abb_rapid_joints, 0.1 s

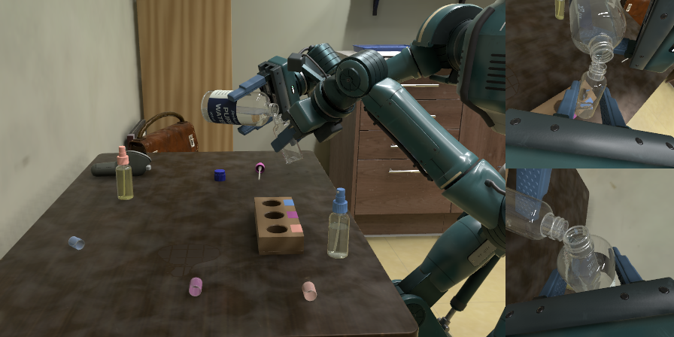R joints 58 27 -56 110 17 -67 130, 591 -37 938, 87 31 -38, 30 27 91, 62. L joints 45 18 -30 105 -120 82 -6, 519 14 893, 35 -69 -64, -85 -52 10, 32. Torso joints 266. Base. Camera 773 872 1111, -21 -93 -29, -98 22 0
T_ROB_R: MoveAbsJ [57.8,26.9,-56.2,110.0,17.2,-67.4,130.1], vmax, fine, tool0;
T_ROB_R: g_MoveTo 61.8;
T_ROB_L: MoveAbsJ [44.6,18.3,-30.4,104.9,-120.4,81.8,-5.6], vmax, fine, tool0;
T_ROB_L: g_MoveTo 31.7;
Set_torso [266.3];
Set_base [0.0,0.0,0.0];

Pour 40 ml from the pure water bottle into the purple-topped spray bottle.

T_ROB_R: MoveAbsJ [57.9,27.0,-56.4,110.2,16.8,-67.5,130.0], vmax, fine, tool0;
T_ROB_R: g_MoveTo 51.9;
T_ROB_L: g_MoveTo 22.1;
Set_base [0.1,0.2,0.0];
